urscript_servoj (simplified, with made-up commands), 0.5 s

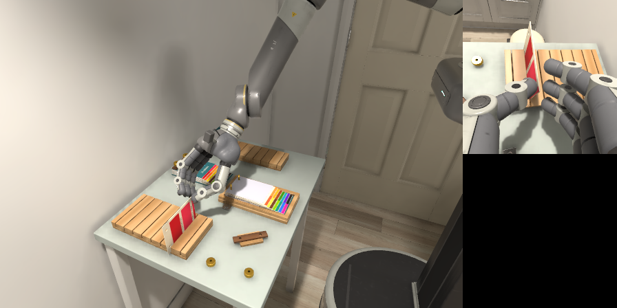R joints -1 66 21 91 89 23 -80, 687 351 110, 30 66 -69, 95 -26 17, 7, tips 0 -16 175, 30 14 178, 0 14 178, -30 14 178. Torso joints 893. Base. Camera 369 869 599, 32 -79 -53, -93 -37 -1
servoj([-0.0162, 1.1522, 0.3733, 1.5923, 1.5530, 0.3999, -1.3955])
rq_move(244)
set_thumb([0.000, -0.016, 0.175])
set_index([0.030, 0.014, 0.178])
set_middle([0.000, 0.014, 0.178])
set_ring([-0.030, 0.014, 0.178])
set_torso([0.893])
set_base([0.000, 0.000, 0.0000])

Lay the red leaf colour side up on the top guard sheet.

servoj([-0.0129, 1.1758, 0.3784, 1.5945, 1.6100, 0.3987, -1.4665])
rq_move(243)
set_thumb([0.000, -0.016, 0.176])
set_middle([0.000, 0.015, 0.178])
set_ring([-0.030, 0.013, 0.178])
set_base([0.000, 0.000, -0.0003])
